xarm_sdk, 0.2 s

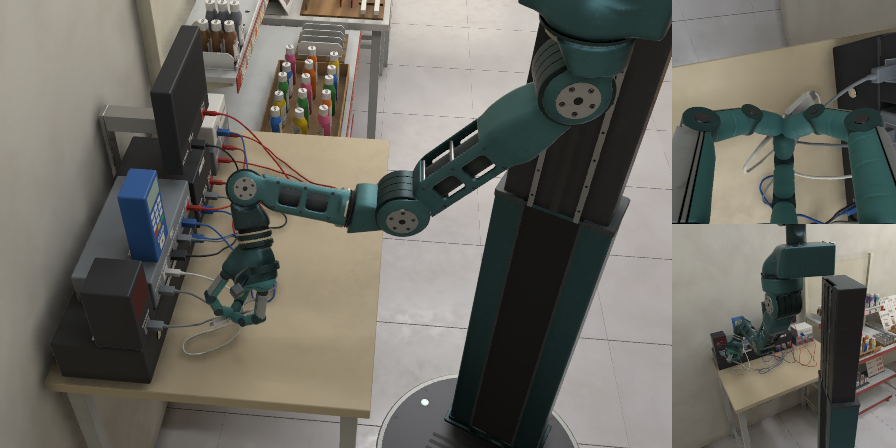R 395 -419 141, 37 -20 -91, -26 -96 10, 0, tips 0 -9 138, 6 3 135, -7 4 138. Base. Camera 1077 178 1220, -63 -36 -69, -50 86 1
arm.set_servo_cartesian([395.2, -418.9, 141.2, 173.5, -23.9, -12.6])
arm.set_gripper_position(0)
arm.move_thumb(0.0, -8.7, 137.5)
arm.move_index(6.0, 3.5, 135.1)
arm.move_middle(-7.3, 4.2, 138.2)
base.move(0.0, 0.0, 0.0)

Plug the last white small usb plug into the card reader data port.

arm.set_servo_cartesian([360.9, -468.0, 162.3, 168.5, -24.8, -20.5])
arm.set_gripper_position(41)
arm.move_thumb(0.0, 5.3, 125.5)
arm.move_index(-10.0, -5.5, 121.1)
arm.move_middle(13.7, -7.8, 119.2)
base.move(-0.1, 0.0, 0.0)
